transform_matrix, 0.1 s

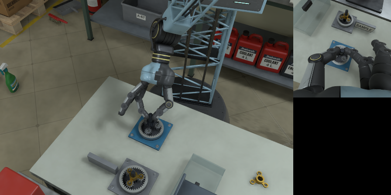R 628 -100 104, 68 -1 -73, 4 -100 6, 7, tips 0 -16 175, 30 95 176, 0 14 178, -30 99 175. Camera 1208 16 903, -62 -14 -77, -23 97 0
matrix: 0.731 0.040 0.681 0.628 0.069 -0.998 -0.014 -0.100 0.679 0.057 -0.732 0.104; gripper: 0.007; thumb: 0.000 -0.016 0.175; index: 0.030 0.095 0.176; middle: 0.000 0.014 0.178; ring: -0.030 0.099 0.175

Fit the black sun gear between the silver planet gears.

matrix: 0.731 0.040 0.681 0.627 0.069 -0.998 -0.014 -0.098 0.679 0.057 -0.732 0.104; gripper: 0.000; thumb: 0.000 0.000 0.167; middle: 0.000 -0.013 0.163
